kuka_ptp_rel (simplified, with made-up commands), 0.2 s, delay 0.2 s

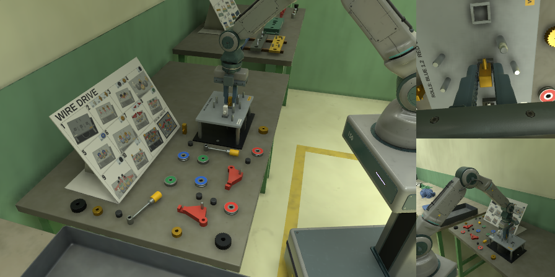R joints 28 39 -1 95 1 45 -100, 541 -264 119, 0 0 -100, -94 34 0, 18. Torso joints 541. Base. Camera 654 746 677, -3 -81 -58, -100 4 -1

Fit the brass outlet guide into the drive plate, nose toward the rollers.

PTP_REL {A1 -0.71, A2 -1.87, A3 -0.50, A4 -1.75, A5 0.29, A6 3.69, A7 2.38}
